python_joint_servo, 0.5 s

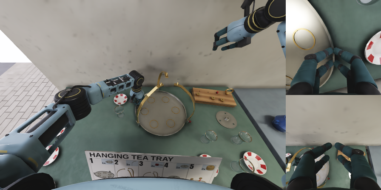R joints 68 57 -33 103 62 -95 119, 579 -332 409, 64 1 -77, 0 -100 -1, 5, tips 19 -11 131, 19 11 131, -19 18 131, -19 -18 131. L joints 69 6 -90 52 74 -75 -66, 544 34 21, 0 0 -100, 41 91 0, 0, tips 19 6 130, 19 -7 131, -19 -6 131, -19 7 131. Torso joints 681. Base. Head 0 52. Camera 130 -2 633, 61 0 -79, 0 -100 0
right.servo_j([1.180, 0.986, -0.572, 1.798, 1.076, -1.666, 2.075])
right.gripper.move(0.005)
right.move_thumb(0.019, -0.011, 0.131)
right.move_index(0.019, 0.011, 0.131)
right.move_middle(-0.019, 0.018, 0.131)
right.move_ring(-0.019, -0.018, 0.131)
left.servo_j([1.196, 0.100, -1.569, 0.904, 1.296, -1.313, -1.155])
left.gripper.move(0.000)
left.move_thumb(0.019, 0.006, 0.130)
left.move_index(0.019, -0.007, 0.131)
left.move_middle(-0.019, -0.006, 0.131)
left.move_ring(-0.019, 0.007, 0.131)
torso.move(0.681)
base.move(0.000, 0.000, 0.000)
head.move(-0.001, 0.909)

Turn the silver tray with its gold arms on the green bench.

right.gripper.move(0.006)
left.servo_j([1.194, 0.093, -1.567, 0.890, 1.296, -1.314, -1.162])
left.move_thumb(0.018, -0.014, 0.118)
left.move_index(0.019, 0.031, 0.100)
left.move_middle(-0.019, 0.028, 0.104)
left.move_ring(-0.019, -0.031, 0.100)
